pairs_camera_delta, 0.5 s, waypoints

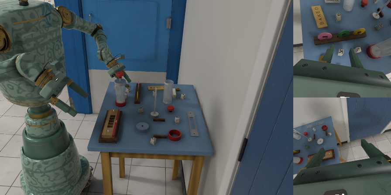R -236 20 838, 75 60 28, -9 50 -86, 110. L -118 -90 1434, 62 78 12, -42 45 -79, 45. Base. Camera 717, 3 -86 -51

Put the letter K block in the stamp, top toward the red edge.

R: position x=+0 y=+0 z=+0 rotation rx=+0.0 ry=+0.0 rz=+0.0 | L: position x=+0 y=+4 z=+3 rotation rx=+0.1 ry=+0.0 rz=+0.1 grip=-14 | base forward=+0 left=+0 turn_left=+0.0
